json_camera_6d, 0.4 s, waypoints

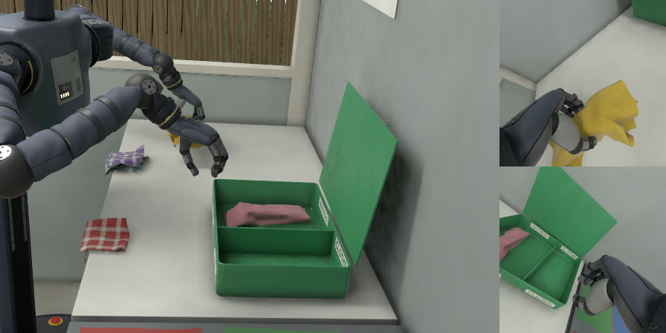R -99 5 1344, 9 91 40, 99 -12 3, 26, tips 15 26 124, 21 67 125, 4 67 125, -12 67 122, -28 69 109. L -214 -144 2093, -16 91 38, -97 -8 -22, 50, tips 16 -11 124, 21 -76 125, 4 -75 126, -13 -72 121, -28 -70 109. Base. Camera 832, 8 -92 -39
{"right": {"position": [-0.099, 0.005, 1.344], "rotation": [-0.079, -0.398, 0.914, 0.992, -0.118, 0.035], "gripper": 0.026, "thumb": [0.015, 0.026, 0.124], "index": [0.021, 0.067, 0.125], "middle": [0.004, 0.067, 0.125], "ring": [-0.012, 0.067, 0.122], "little": [-0.028, 0.069, 0.109]}, "left": {"position": [-0.214, -0.144, 2.093], "rotation": [0.170, 0.404, -0.899, -0.972, -0.083, -0.221], "gripper": 0.050, "thumb": [0.016, -0.011, 0.124], "index": [0.021, -0.076, 0.125], "middle": [0.004, -0.075, 0.126], "ring": [-0.013, -0.072, 0.121], "little": [-0.028, -0.070, 0.109]}, "base": [0.000, 0.000, 0.000]}

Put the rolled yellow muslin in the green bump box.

{"right": {"position": [-0.100, 0.006, 1.343], "rotation": [-0.079, -0.398, 0.914, 0.992, -0.118, 0.035], "gripper": 0.025, "thumb": [0.015, 0.026, 0.124], "index": [0.022, 0.066, 0.125], "middle": [0.004, 0.066, 0.125], "ring": [-0.013, 0.067, 0.122], "little": [-0.028, 0.069, 0.109]}, "left": {"position": [-0.182, -0.158, 2.055], "rotation": [-0.052, 0.394, -0.918, -0.985, -0.172, -0.018], "gripper": 0.036, "thumb": [0.016, -0.035, 0.121], "index": [0.021, -0.062, 0.123], "middle": [0.004, -0.068, 0.124], "ring": [-0.012, -0.070, 0.121], "little": [-0.028, -0.071, 0.109]}, "base": [0.000, 0.000, 0.000]}
